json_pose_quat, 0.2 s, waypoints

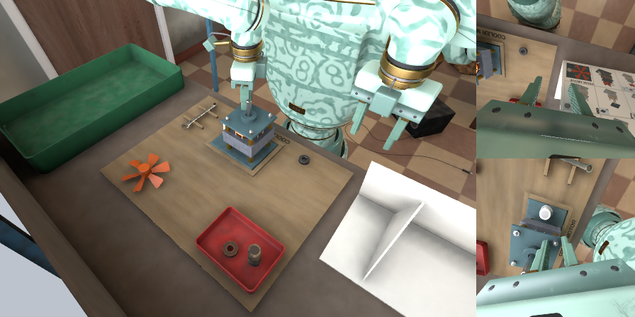R 361 -33 949, 0 0 -100, -86 -50 0, 24. L 352 260 1011, 0 0 -100, -1 100 0, 52. Base. Camera 777 320 1375, -47 -44 -76, -66 75 -3
{"right": {"position": [0.361, -0.033, 0.949], "rotation": [0.000, 0.867, -0.498, 0.000], "gripper": 0.024}, "left": {"position": [0.352, 0.260, 1.011], "rotation": [0.002, -0.003, 1.000, -0.001], "gripper": 0.052}, "base": [0.000, 0.000, 0.000]}

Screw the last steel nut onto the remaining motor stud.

{"right": {"position": [0.361, -0.034, 0.953], "rotation": [-0.002, 0.868, -0.497, 0.001]}}
